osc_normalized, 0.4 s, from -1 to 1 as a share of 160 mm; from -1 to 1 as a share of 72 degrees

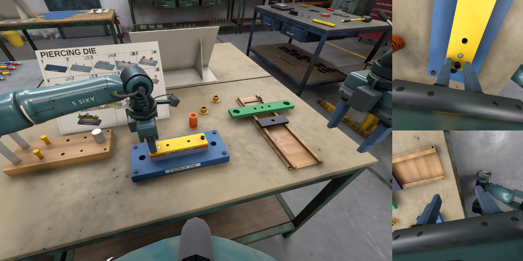R 388 -331 213, -1 -1 -100, -97 -26 1, 68. L 478 133 79, 0 0 -100, -96 -28 0, 24. Base. Head 0 43. Camera 112 0 482, 73 0 -68, 0 -100 0

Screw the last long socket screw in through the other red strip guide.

[0.000, 0.000, 0.000, 0.000, 0.000, 0.000, -0.23, 0.000, 0.000, 0.000, 0.000, 0.000, 0.003, 0.97, 0.000, 0.000, 0.000, 0.000, 0.000]
